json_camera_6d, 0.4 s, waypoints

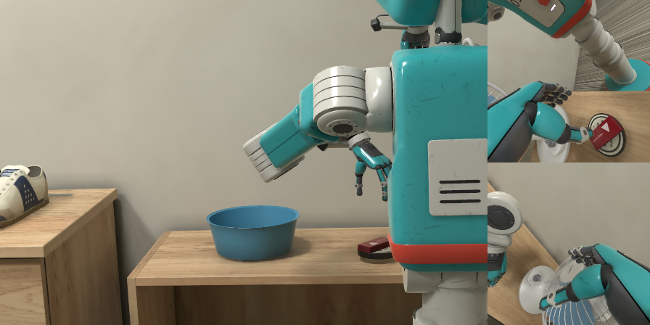R 294 -156 1445, 5 98 17, 11 -17 98, 63, tips 10 -8 81, 14 69 82, 3 70 83, -8 70 80, -19 69 68. L 232 56 1460, 4 98 18, -67 -11 73, 51, tips 9 0 82, 14 -61 83, 3 -61 83, -8 -61 80, -18 -61 71. Camera 451, -5 -98 -17
{"right": {"position": [0.294, -0.156, 1.445], "rotation": [-0.992, 0.030, 0.121, 0.114, -0.174, 0.978], "gripper": 0.063, "thumb": [0.010, -0.008, 0.081], "index": [0.014, 0.069, 0.082], "middle": [0.003, 0.070, 0.083], "ring": [-0.008, 0.070, 0.080], "little": [-0.019, 0.069, 0.068]}, "left": {"position": [0.232, 0.056, 1.460], "rotation": [-0.741, 0.145, -0.656, -0.671, -0.107, 0.734], "gripper": 0.051, "thumb": [0.009, 0.000, 0.082], "index": [0.014, -0.061, 0.083], "middle": [0.003, -0.061, 0.083], "ring": [-0.008, -0.061, 0.080], "little": [-0.018, -0.061, 0.071]}}

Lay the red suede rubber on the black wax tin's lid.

{"right": {"position": [0.294, -0.157, 1.445], "rotation": [-0.992, 0.031, 0.121, 0.114, -0.174, 0.978], "gripper": 0.063, "thumb": [0.010, -0.008, 0.081], "index": [0.014, 0.069, 0.082], "middle": [0.003, 0.070, 0.083], "ring": [-0.008, 0.070, 0.080], "little": [-0.019, 0.069, 0.068]}, "left": {"position": [0.233, 0.055, 1.459], "rotation": [-0.741, 0.145, -0.656, -0.671, -0.106, 0.734], "gripper": 0.051, "thumb": [0.010, 0.000, 0.081], "index": [0.014, -0.061, 0.083], "middle": [0.002, -0.061, 0.082], "ring": [-0.008, -0.061, 0.080], "little": [-0.018, -0.062, 0.071]}}
